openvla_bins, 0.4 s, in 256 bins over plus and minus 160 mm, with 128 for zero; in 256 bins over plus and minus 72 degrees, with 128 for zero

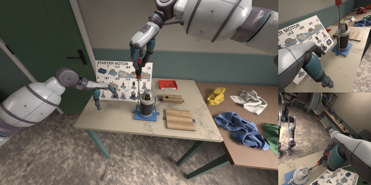R 6 -127 477, -8 74 67, -82 33 -47, 9, tips 15 38 151, 24 79 155, 9 56 79. L -197 56 647, 23 83 50, -65 52 -55, 111, tips 21 8 153, 34 -123 155, 9 -124 154. Base. Camera 611, 0 -73 -69

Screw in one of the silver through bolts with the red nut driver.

124 130 130 129 168 166 0 128 128 128 128 128 128 128 128 128 128 128 128 128 128 128 238 128 128 128 128 128 128 128 128 128 128 128 128
